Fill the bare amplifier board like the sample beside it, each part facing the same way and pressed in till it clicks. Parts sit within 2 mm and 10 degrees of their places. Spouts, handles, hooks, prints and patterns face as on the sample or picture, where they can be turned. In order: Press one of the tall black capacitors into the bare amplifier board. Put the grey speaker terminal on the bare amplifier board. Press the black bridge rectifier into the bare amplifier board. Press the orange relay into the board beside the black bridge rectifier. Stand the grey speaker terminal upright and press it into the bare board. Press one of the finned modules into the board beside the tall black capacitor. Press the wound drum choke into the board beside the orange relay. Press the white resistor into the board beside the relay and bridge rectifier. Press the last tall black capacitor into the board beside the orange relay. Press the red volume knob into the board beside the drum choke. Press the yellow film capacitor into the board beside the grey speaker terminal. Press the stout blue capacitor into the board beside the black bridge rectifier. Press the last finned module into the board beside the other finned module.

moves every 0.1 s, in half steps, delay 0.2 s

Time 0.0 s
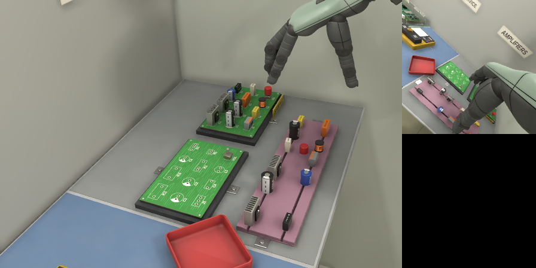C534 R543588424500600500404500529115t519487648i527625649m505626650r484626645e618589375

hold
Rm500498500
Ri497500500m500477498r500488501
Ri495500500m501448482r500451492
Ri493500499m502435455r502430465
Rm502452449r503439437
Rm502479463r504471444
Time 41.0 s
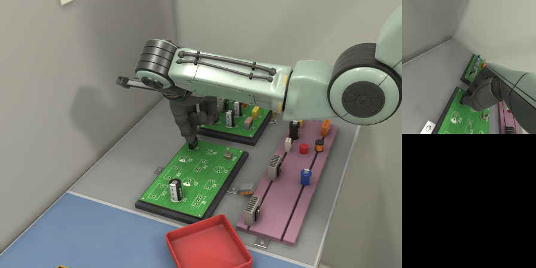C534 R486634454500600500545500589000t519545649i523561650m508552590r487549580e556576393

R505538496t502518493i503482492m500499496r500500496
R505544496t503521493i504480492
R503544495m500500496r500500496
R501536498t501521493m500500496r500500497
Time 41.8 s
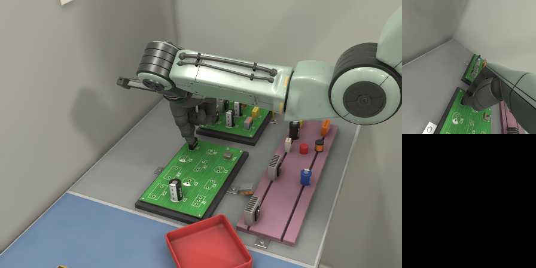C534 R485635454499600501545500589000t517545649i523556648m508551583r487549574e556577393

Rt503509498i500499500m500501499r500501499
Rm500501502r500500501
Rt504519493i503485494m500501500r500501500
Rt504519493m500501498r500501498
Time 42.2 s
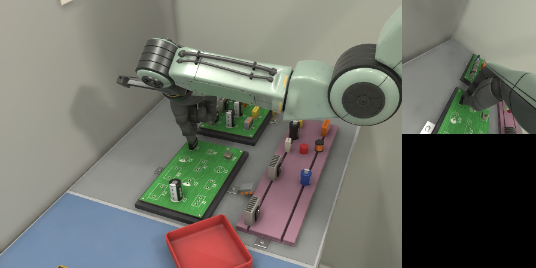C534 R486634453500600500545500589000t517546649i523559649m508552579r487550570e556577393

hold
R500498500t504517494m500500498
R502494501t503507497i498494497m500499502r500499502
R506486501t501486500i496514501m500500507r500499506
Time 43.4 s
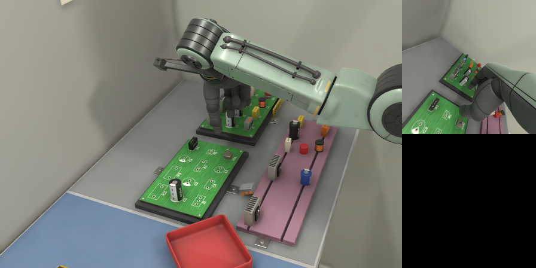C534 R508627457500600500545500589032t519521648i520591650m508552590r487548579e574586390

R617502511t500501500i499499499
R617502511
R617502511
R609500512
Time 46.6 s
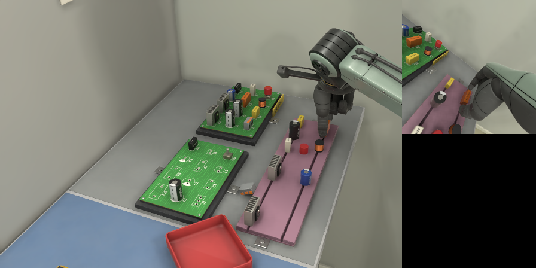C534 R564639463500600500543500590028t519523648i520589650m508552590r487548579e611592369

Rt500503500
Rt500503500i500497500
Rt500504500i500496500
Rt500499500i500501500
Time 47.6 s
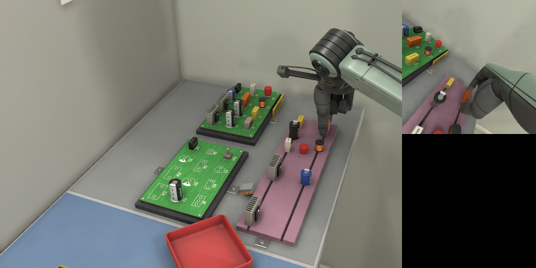C534 R564639463500600500543500590020t520529648i520583650m508553586r487548576e611592369

R484460495m500500496r500500497
R465448488m500500496r500501497
R444450481
R423464473m500500497r500501497
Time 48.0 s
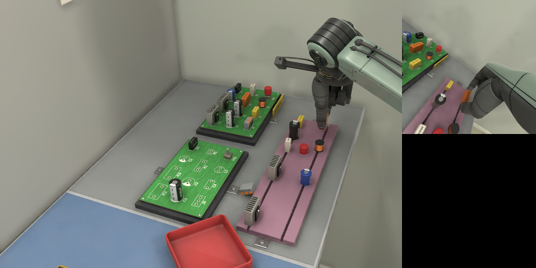C534 R562632462500600500544500590019t520530648i520583650m508553581r487548573e610592370

R406480470m500501497r500501497
R398494465
R394498463
R393500464m500501499r500502499
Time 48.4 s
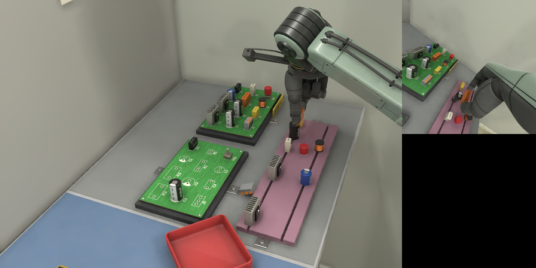C534 R544625456500600501544499590020t520530648i520583650m508553577r487550569e603592377

R393500464
R394500463
R393500464
R397506466
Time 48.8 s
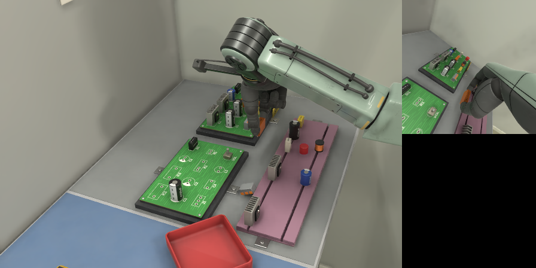C534 R521625447501600501544499590020t520530648i520583650m508554576r487552567e589590382

R401516467
R413526469
R433532476
R455528485
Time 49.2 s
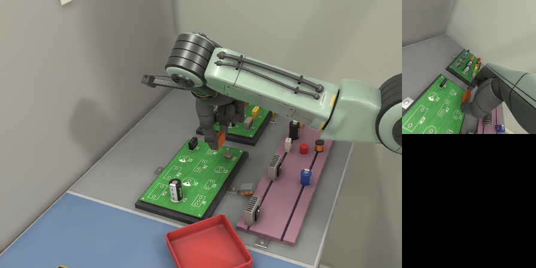C534 R498628439501600500544499590020t520530648i520583650m508554576r487552567e571585385

R479518492
R492508498
R498502499
hold
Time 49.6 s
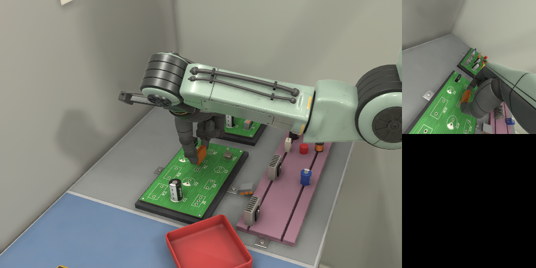C534 R490633436501600500544500590020t520530648i520583650m508554576r487552567e563582385

R500500500
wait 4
R502502501500502500500t502518496i502482496
R503504499t502521494i503479494
R501506498500502500500t502523494i503478494
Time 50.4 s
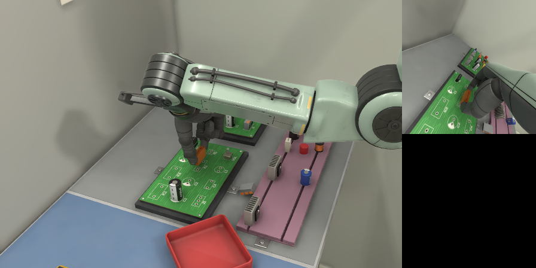C534 R490633436500600500543500590020t520530648i520583650m508554576r487552567e563582385

R500510500i503478494
R500510500
R500510500
R500512500
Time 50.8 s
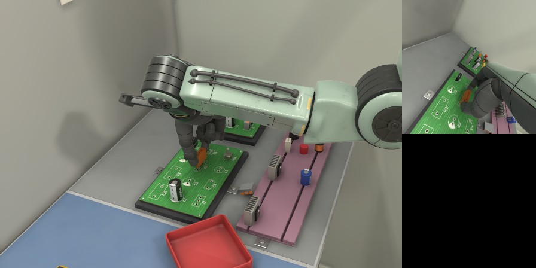C534 R490635435500600500545500589019t520530648i520583650m508554576r487552567e563582385

R502512501
R503514499
R503518499
R503520499
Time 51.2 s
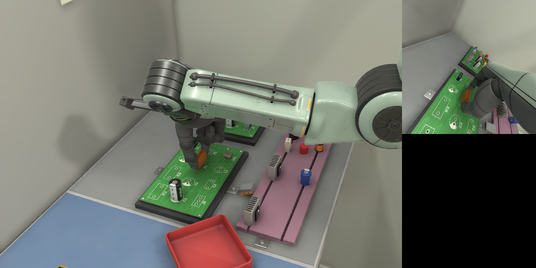C534 R490636436500600500545500589019t519530648i520583650m508554576r487552567e563582385

R504522498
hold
hold
R503522499t503526493i504474493
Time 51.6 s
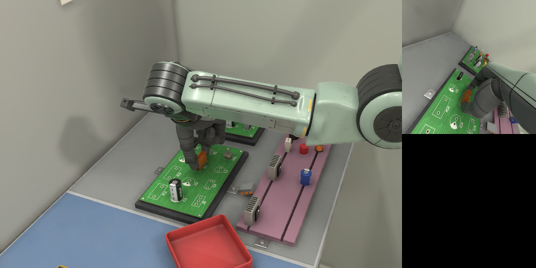C534 R490637435499600500545500589019t519530648i520583650m508554576r487552567e563582385

R505526499t504528491i505472491
R505528499t504529491
R505532499t503529491i505472491
Ri504472491
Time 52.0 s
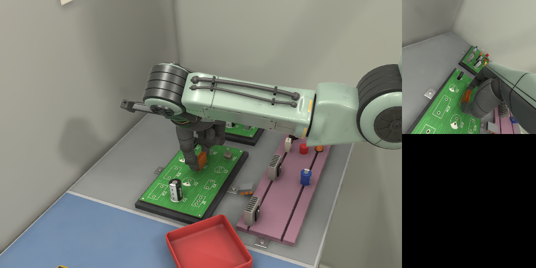C534 R490638435499600501545500589019t519530648i520582650m508554576r487552567e563582385

hold
hold
R503520499t502526493i503476493
R503510499t502523494i503478494
R503502499t502521495i503480495
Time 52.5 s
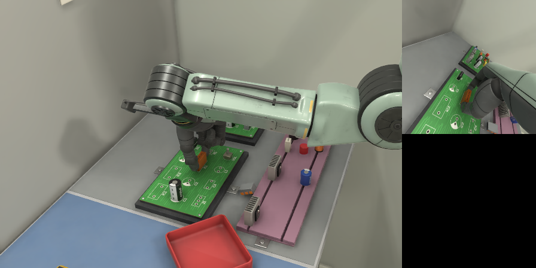C534 R490638436499600501545500589019t519530648i520582649m508554576r487552567e563582385

R500498500t502519496i503482496
R500496500i503483496
Rt502518496i502483496
Rt502517496i502484496
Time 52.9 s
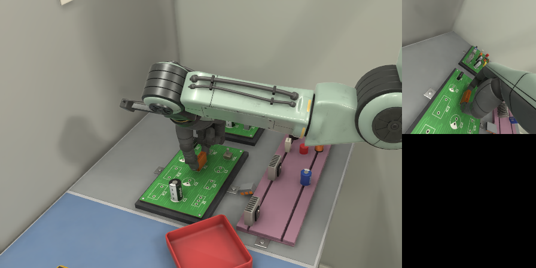C534 R490637436500600500545500589020t519530648i520583650m508554576r487552567e563582385

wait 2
R502502501t501508498i501492498
R502504501t499500500i499500500
Rt500499500i500501500
R501502498i500501500
Rt501500500i500501500
Rt500499500i500501500
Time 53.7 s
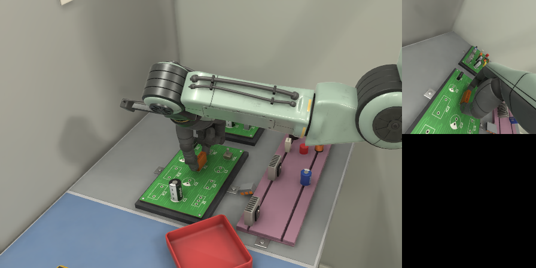C534 R490637436500600500545500589023t519528649i520584650m508554576r487552567e563582385

R500500500t500496500i500504500
hold
Rm500500501r500499501
R500490500i499500500m500499506r500498506e500490500
R500474500m500498509e500474500
R500458500i500499500m500498509r500499506e500462500
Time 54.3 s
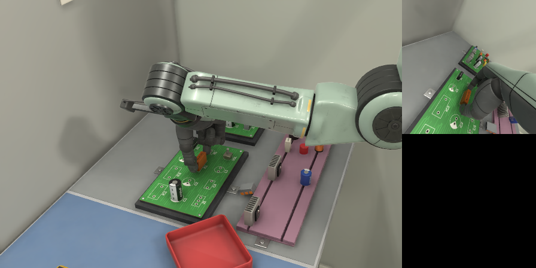C534 R490637435500600500545500589028t519524649i520588650m508554576r487552568e563582385

R500452500m500500507r500499506e500458500
R500452500m500500503r500499506e500458500
R500458500m500500503e500460500
R500470500e500460500
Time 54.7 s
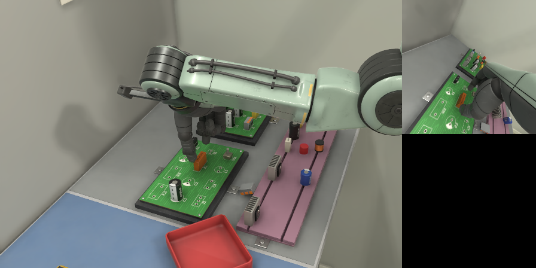C534 R490629435500600500545500589027t519524649i520588650m508552586r487549575e563575385

Rm500500502e500476500
hold
hold
hold
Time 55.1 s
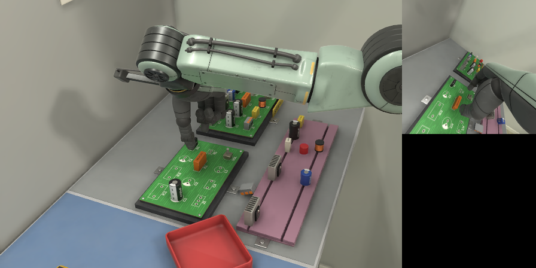C534 R490622435500600500545500589027t519524649i520588650m508552589r487549579e563567385

hold
R505498496t500502500i500499500
R512498491t500501500
R530500476t500505499i500496499m500500499
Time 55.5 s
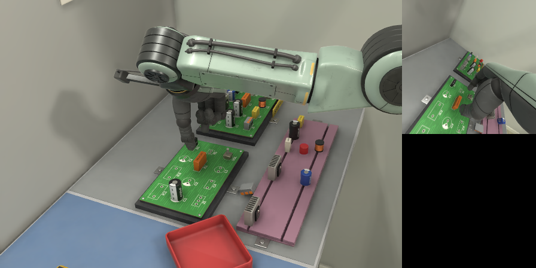C534 R490623435500600500545500589027t519524649i520588650m508552589r487549579e563567385

R551502461t500501500i500499500m500500501
R568512448
R576522438500498500500t500504500i500496500m500500499r500500499
R571534442t500500501i499500500m500501500r500500501
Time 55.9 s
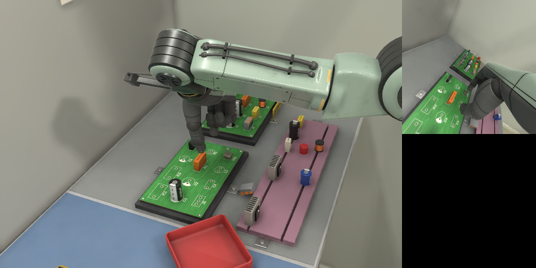C534 R497623431500600500545500589023t519527648i520586649m508552589r487549579e571571382

R557542455t500501500i500499500
R535532472t501505499i501495499m500500499r500500499
R517518487t500501500i500499500m500500501r500499500
R505508496t500499500
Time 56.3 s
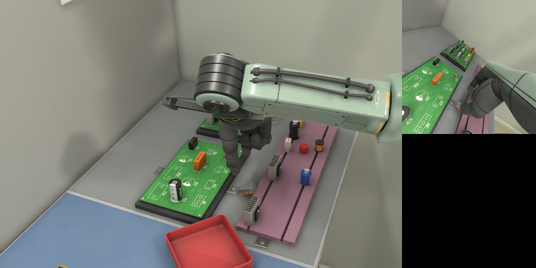C534 R512629419499600500544500590022t519528649i520586650m508553589r487549580e588576376

Rr500500501
hold
R500500500500498500500
hold
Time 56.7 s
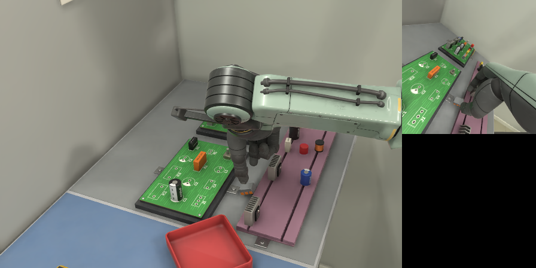C534 R514632417500600500544500590021t519528649i520585650m508552590r487548580e590576376

R500500500500500500500
hold
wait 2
R500504500
R500514500
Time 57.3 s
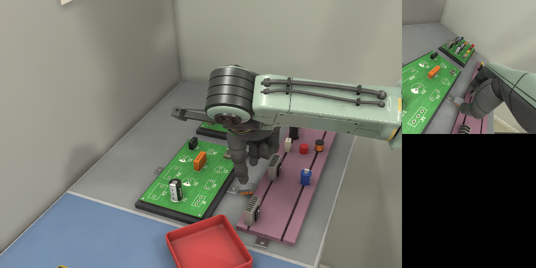C534 R514632417500600500543500590022t519528649i520585650m508552590r487548580e590576376

R501524498
R503532499
R503534499500502500500
R501532498
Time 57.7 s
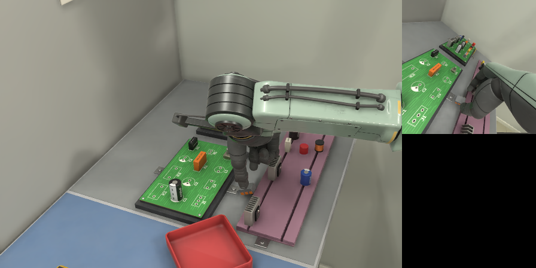C534 R514636417500600500543500590022t519528649i520585650m508552590r487548580e590576376

R501526498
R500516500
R500508500
hold
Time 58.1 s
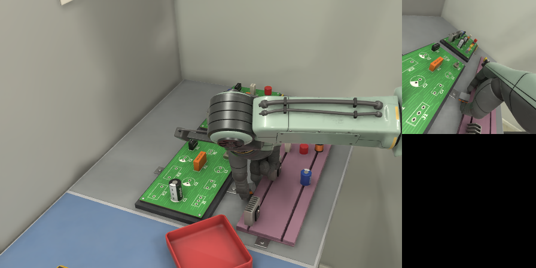C534 R515642417500600500544500590022t519528649i520585650m508552590r487548580e590576376

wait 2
Rt500504500i500497500
Rt500505500i500496500
Rt500505500
Rt500504500i500496500
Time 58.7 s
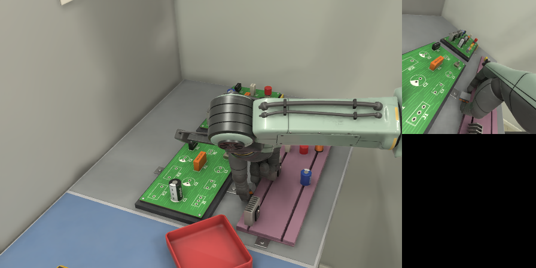C534 R515643417500600500544500590019t519529649i520584650m508552590r487548580e590576376

Rt500504500i500496500
Ri501496500
Rt500504500i501496500
Rt500504500i501496500
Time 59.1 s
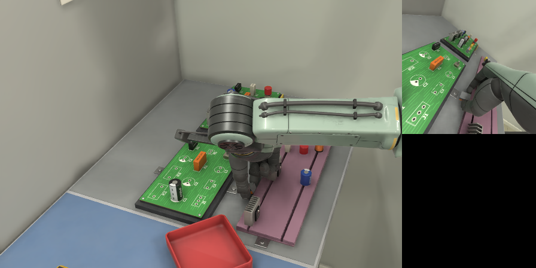C534 R515643417500600500544500590012t520535649i520579650m508552590r487548580e590576376

Rt500499500i499500500
Rt500503499i500496499m500500498r500500499
Rt501507498i501493498m500499496r500500496
hold
Rt500507498i501493498m500500496r500500496
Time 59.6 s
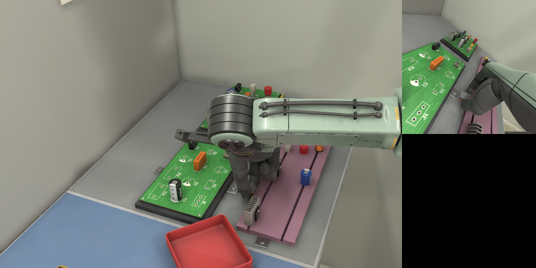C534 R515643417500600500544500590010t520536649i520577650m508553590r487548580e590576376

Rm500500496r500500497
R500500500t500505499i500495499m500500496r500500497
R500498500t500504499i500496499m500500496r500500497
R500496500t500503499m500500496r500501497
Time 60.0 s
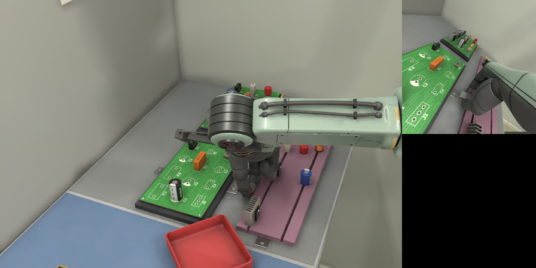C534 R515643417500600500544500590007t520538648i521576650m508552584r487549575e590576376

R500492500t500502500i500498500m500501498
R500490500m500501500r500501500
hold
Ri501496499m500500502
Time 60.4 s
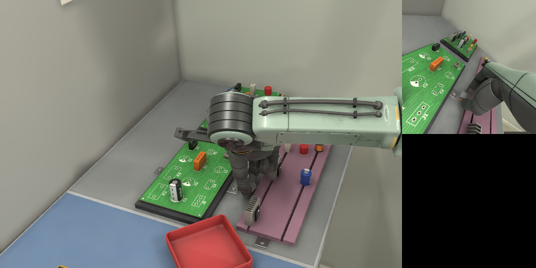C534 R515642417500600500544500590007t520538648i521576650m508552580r487549571e590576376

hold
hold
R500494500
R500484500
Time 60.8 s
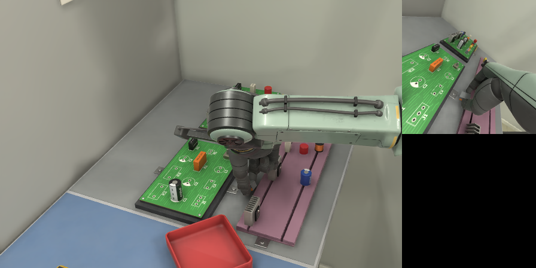C534 R515641417500600500544500590008t520538649i521576650m508553581r487550572e590576376

R500470500
R500462500
R500468500500498500500
R497480501500492500500
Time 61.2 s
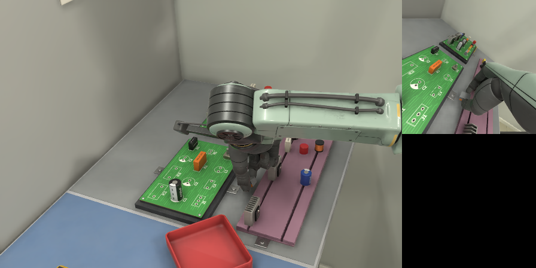C534 R515637417500600500544500590008t520538649i521576650m508553582r487550572e590576376

R492492502501480503500
R486498503503468507500
R481500505504454509500
R477500507502444513500t500504499i500496499r500500501
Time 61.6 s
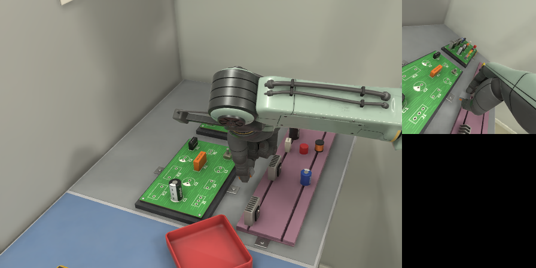C534 R514633417499600500537500593008t520538649i521576650m508553582r487550572e592576375

R476500509501440514500t500505499i500495499m500500499r499500500
R473500510501440514500t500506499i500494499m500500498r500500499
R473500510500440516500t501506498i501493498m500501497r500501498
R476500509498442515500t501507498m500501497r500501497
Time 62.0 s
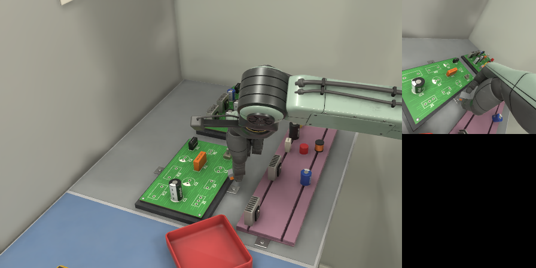C534 R508633418491600499498501600007t520538648i521575650m508553582r486550572e603578374

R478500510495446513500i501493498m500501497
R479500508496452511500r500501498
R479500508496454511500m500500498r500501498
R479500508494456510500
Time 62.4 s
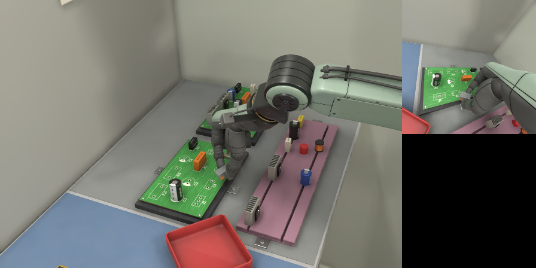C534 R503633420484598491455501589006t520539648i521575650m509554578r486551569e611578372

R478498510494456510500
R478500510493456508500
R479500511491456507500
R482500508492462505500
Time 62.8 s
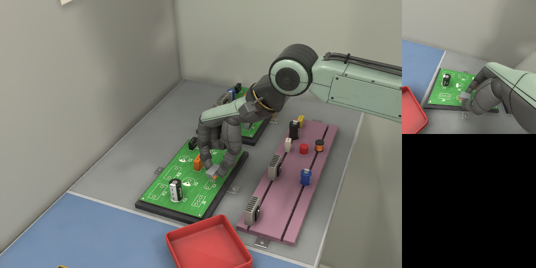C534 R498633421482597481427500568006t520539648i521575650m509554576r486552568e608578373

R487500506495474504500
R493504503498486503500
R499512502
R500514500t500505499i501494499
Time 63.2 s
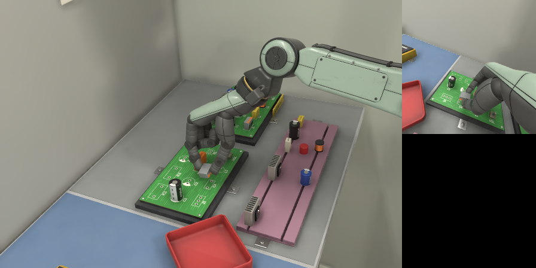C534 R494633422486595471411500545006t520539648i521575650m509554576r486552568e601577378

R500512500t500503499i501496499m500500501r500499501
R498508499t500502500m500499503r500499503
Rm500499504r500499504
Ri500497499m500499504r500499503
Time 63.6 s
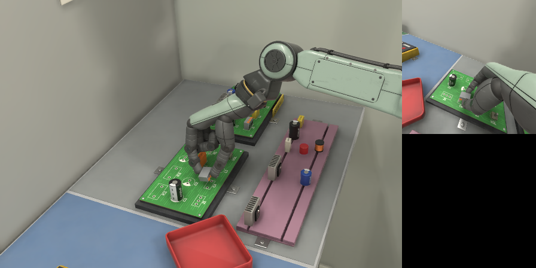C534 R494635422486595471410500544007t520539648i521575650m509554576r486552568e600577379

hold
hold
hold
Rt500504499m499500501r500500501
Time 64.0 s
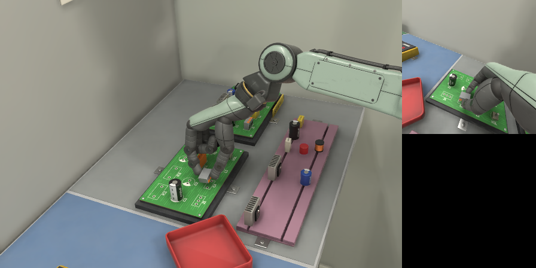C534 R493636422486595471410500544007t520538649i521575650m509552581r486550571e600577379

hold
hold
R500502500
R500506500
R500512500
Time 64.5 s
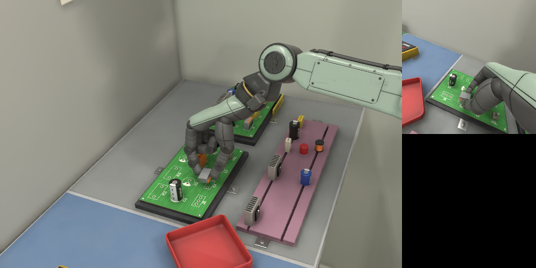C534 R493636422486595471410500544006t520538649i521575650m508552582r486550572e600577379

R500514500
R500512500
R500508500
hold
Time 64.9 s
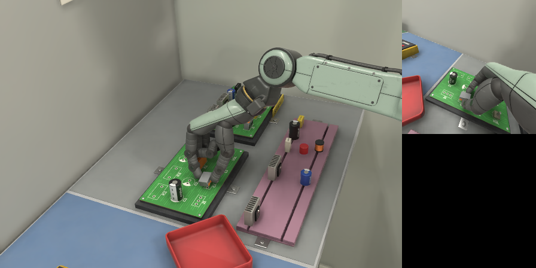C534 R493639422486595471410500544006t520538649i521575650m508552582r486550572e600577379

hold
Rt500502499
Rt500501500i500499500
Rt500499500i500501500
hold
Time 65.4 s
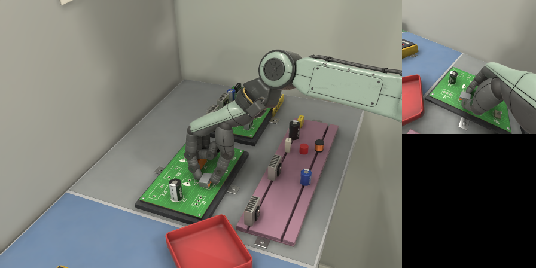C534 R493639422486595471410500544006t519538649i521575650m508552582r486550572e600577379

Rt500499500i500501500
Rt500499500i500501500
Rt500497500i499503500
Rt500491500i498508500m500500502r500499502
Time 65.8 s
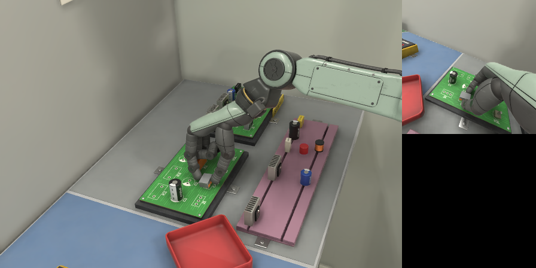C534 R493639422486595471410500544009t519537649i521577650m508552582r486550572e600577379

Ri499507500m500499504r500499504
Rt500495500m500500506r500499505
Ri500501500m500499504r500499505
Rm500500503
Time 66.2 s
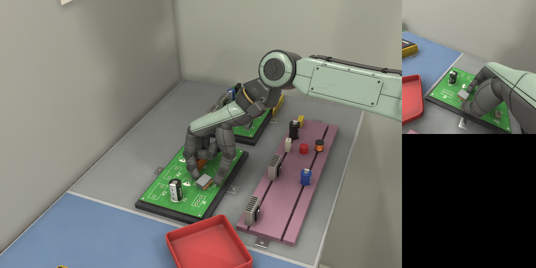C534 R493639422486595471410500544019t519530649i520583650m508552584r486549574e600577379

Ri500499500m500501502
Rm500501502
hold
R500496500
R500492500
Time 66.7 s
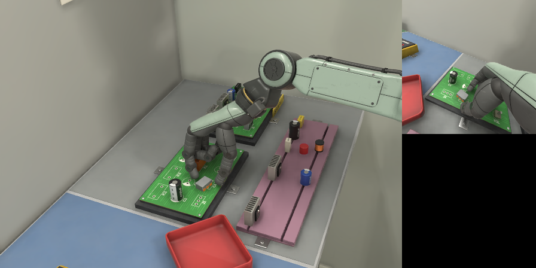C534 R493639422486595471410500544021t519529649i520584650m508552589r486548579e600577379

R502484501
R502476501
R500468500
R498466499
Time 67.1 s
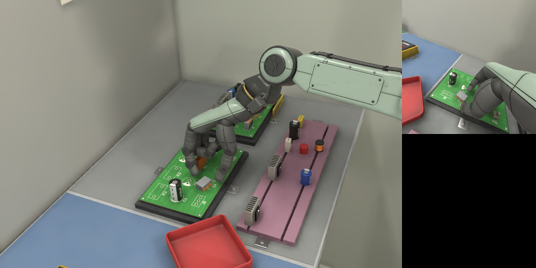C534 R494637422486595471410500544020t519529649i520584650m508552589r486548579e600577379

R498472499
R500482500
R500490500
hold
